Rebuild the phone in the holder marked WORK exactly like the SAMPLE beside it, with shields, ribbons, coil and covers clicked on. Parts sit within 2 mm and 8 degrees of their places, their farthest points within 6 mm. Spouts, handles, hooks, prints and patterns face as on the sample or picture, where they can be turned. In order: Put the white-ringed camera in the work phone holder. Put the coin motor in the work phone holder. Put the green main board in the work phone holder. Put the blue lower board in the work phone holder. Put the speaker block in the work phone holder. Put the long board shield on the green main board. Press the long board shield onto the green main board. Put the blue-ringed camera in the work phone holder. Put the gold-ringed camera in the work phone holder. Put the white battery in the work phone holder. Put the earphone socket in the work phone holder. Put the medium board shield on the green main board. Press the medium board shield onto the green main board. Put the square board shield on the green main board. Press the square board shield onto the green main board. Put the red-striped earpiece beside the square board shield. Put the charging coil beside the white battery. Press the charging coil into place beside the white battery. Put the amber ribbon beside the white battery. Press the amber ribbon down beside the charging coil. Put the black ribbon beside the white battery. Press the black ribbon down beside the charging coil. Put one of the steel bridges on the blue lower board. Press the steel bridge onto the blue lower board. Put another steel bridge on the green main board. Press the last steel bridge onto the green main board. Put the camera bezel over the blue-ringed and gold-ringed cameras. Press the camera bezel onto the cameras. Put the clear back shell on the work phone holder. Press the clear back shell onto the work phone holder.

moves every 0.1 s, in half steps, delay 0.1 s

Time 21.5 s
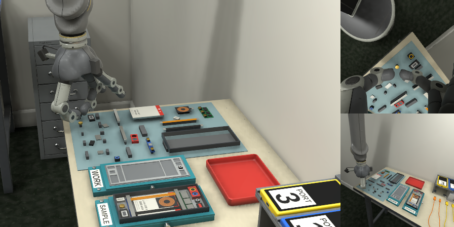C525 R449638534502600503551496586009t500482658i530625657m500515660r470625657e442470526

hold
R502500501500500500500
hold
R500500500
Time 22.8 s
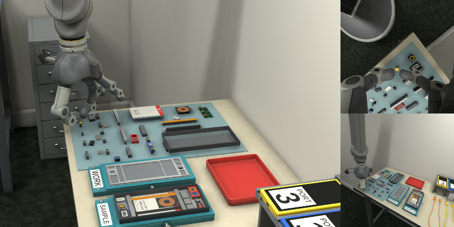C525 R449640534502600503551496586009t500482658i530625657m500515660r470625657e444472525

R500510500
hold
hold
R500500500
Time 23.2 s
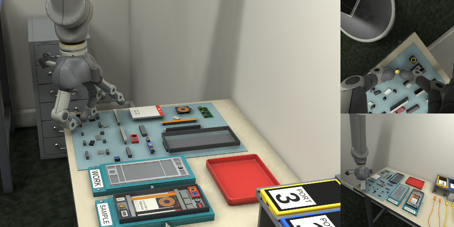C525 R449641534502600503551496586009t500482658i530625657m500515660r470625657e445474525

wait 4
R502498501
hold
R500500500
hold
hold
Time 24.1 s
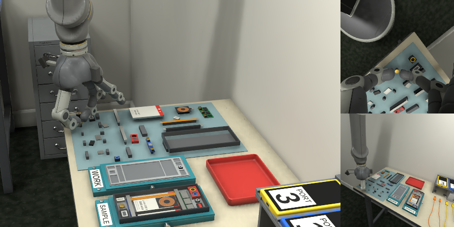C525 R449641534502600503551496586009t500482658i530625657m500515660r470625657e444474525

Rt500505500m500495500
hold
Rt500505500m500495500
Rt500504500m500495500
R500494500t500500499i500498502m500497498r500498501
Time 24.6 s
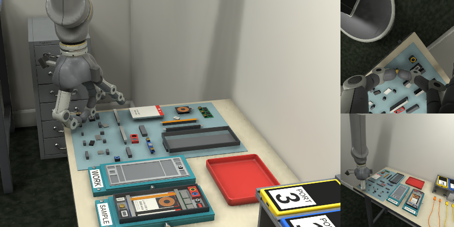C525 R449641534502600503551496586002t500486659i530625657m500511661r470625657e444473525

R500484500i500495504r500495504
R503472490i500494505r500495505
R510466472i500494505r500497503
R521470450499500502500i500496503m500499499r500495504
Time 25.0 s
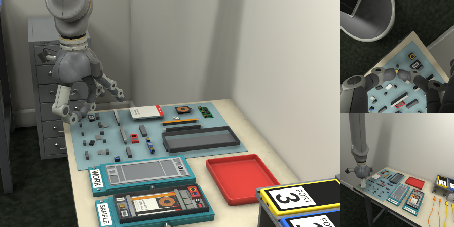C525 R451635530502600503551496586003t500485658i530618662m500510660r470619662e442468523

R534482429t500502499i500497502r500499501
R538492417499500502500
R540498409
R540500406
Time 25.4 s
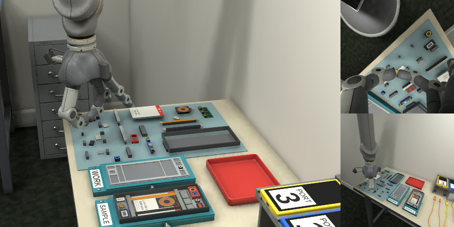C525 R459633511501600502551498586003t500485658i530616664m500511660r470619662e442466511

R539500407499500502500e503508447
R539500407
R539500410497500500500
R536502417
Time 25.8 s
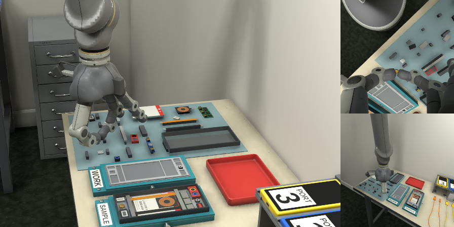C525 R467633493500600501551499586003t500485658i530616664m500511660r470620661e442469499

R532504425
R527510439497502500500
R520518454
R512520473
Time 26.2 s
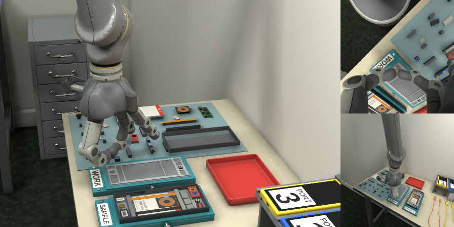C525 R474636479500600500552500586003t500485658i530616664m500511660r470620661e443473492

R505520488
R503514497
hold
hold
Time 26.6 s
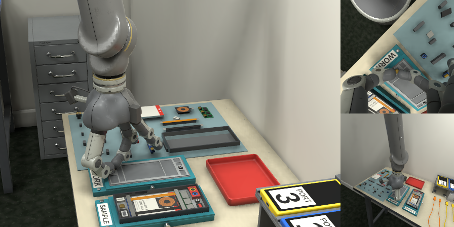C525 R474639478500600500552500586003t500485658i530616664m500511660r470620661e445476490

hold
hold
R499504502
R499508502
R500506500
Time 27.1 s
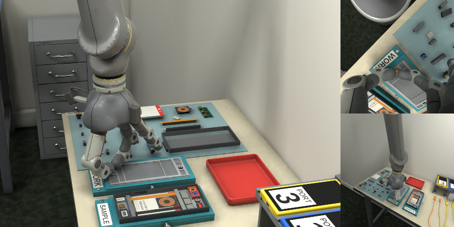C525 R474640478500600500552500586003t500485658i530616664m500511660r470620661e445477490

hold
hold
Rt500501499i500499501m500499500
Ri500500501
